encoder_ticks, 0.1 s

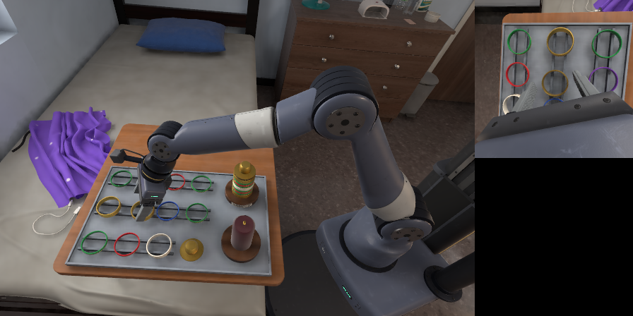R joints 26 46 64 14 46 147, 647 -248 60, 44 -3 -90, -3 -100 2, 75. Torso joints 383. Base. Camera 566 165 644, -27 -62 -74, -94 33 7
2349,2567,2781,2205,2576,3725,75,383,0,0,2048

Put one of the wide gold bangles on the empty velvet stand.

2349,2569,2784,2206,2572,3724,75,383,0,0,2048
